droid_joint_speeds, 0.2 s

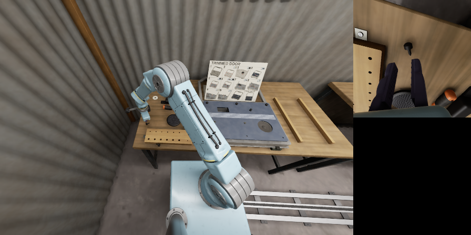R joints -36 52 10 90 -15 43 98, 476 404 82, -5 10 -99, 90 43 0, 23. Torso joints 564. Base. Head 0 55. Camera 12 185 741, 57 0 -82, 0 -100 0

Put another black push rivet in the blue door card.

[-0.27, 0.08, -0.27, -0.08, -0.13, 0.06, 0.18, 0.68, 0.000, 0.000, 0.000, 0.00, 0.00, 0.00]
